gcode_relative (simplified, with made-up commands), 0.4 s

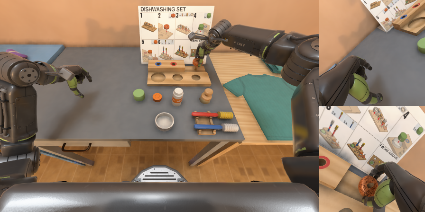R 699 -228 910, 0 0 -100, 100 -7 0, 51, tips 15 12 124, 24 78 125, 6 77 125, -10 44 55, -22 42 51. L 451 316 948, 11 -1 -99, -99 10 -11, 48, tips 15 -4 124, 15 -90 126, 6 -44 74, -10 -40 66, -21 -39 60. Base. Head 0 54. Camera 96 1 1308, 58 0 -82, 0 -100 0

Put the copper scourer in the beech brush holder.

T1 G91 G1 X0.6 Y0.5 Z-9.7 A0.0 B0.0 C0.0 S36.1
T2 G91 G1 X0.0 Y0.0 Z0.0 A0.0 B0.0 C0.0 S47.7
